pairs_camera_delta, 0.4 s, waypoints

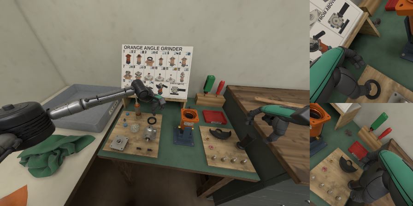R 365 97 372, 0 77 64, -4 -63 77, 60, tips 15 9 125, 24 84 125, 6 84 126, -10 40 66, -22 39 59. L 16 47 600, 0 77 64, -63 50 -60, 44, tips 15 -18 124, 24 -78 125, 6 -77 125, -10 -40 62, -22 -39 56. Base. Head 0 31. Camera 517, 0 -77 -64

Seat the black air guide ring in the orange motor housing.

R: position x=+0 y=-1 z=+0 grip=+1 thumb thumb_x=+0 thumb_y=+0 thumb_z=+0 index index_x=+0 index_y=+0 index_z=+0 middle middle_x=+0 middle_y=+0 middle_z=+0 ring ring_x=+0 ring_y=+0 ring_z=-1 little little_x=+0 little_y=+0 little_z=+0 | L: position x=+8 y=-7 z=-11 rotation rx=+0.2 ry=-0.7 rz=+0.0 grip=+4 thumb thumb_x=+0 thumb_y=+3 thumb_z=+0 index index_x=+0 index_y=-1 index_z=+0 middle middle_x=+0 middle_y=-1 middle_z=+0 ring ring_x=+0 ring_y=+0 ring_z=+3 little little_x=+0 little_y=+0 little_z=+3 | base forward=+0 left=+0 turn_left=+0.0 | head pan=+0.8 tilt=+0.2
